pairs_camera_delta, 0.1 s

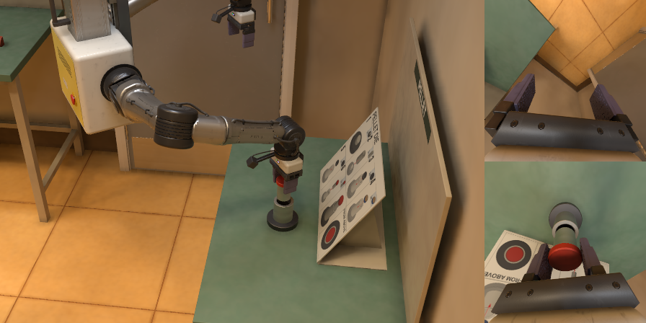R 122 63 1867, -1 80 60, -46 -54 71, 48. L -5 -417 2190, -1 80 60, -46 -54 71, 94. Camera 2168, 1 -80 -60

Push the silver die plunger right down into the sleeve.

R: position x=+0 y=+0 z=+0 rotation rx=+0.1 ry=+0.1 rz=-0.1 grip=-10 | L: position x=+1 y=+0 z=+0
